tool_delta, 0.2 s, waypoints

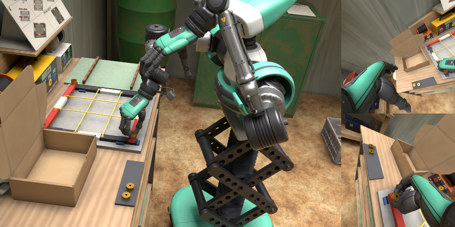R -65 777 1040, 0 100 0, -76 0 -64, 17, tips 15 32 124, 24 64 125, 6 63 125, -10 43 56, -22 41 51. L 27 433 847, 0 100 0, 98 0 18, 96, tips 15 12 123, 21 -106 124, 4 -106 125, -13 -107 122, -28 -104 102. Base. Camera 1701, 5 55 83, 100 -9 0

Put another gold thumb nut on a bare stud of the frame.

R501502500500500555485t501511497i499495498m500494498r500499500l501499501 L499500500 B500500500
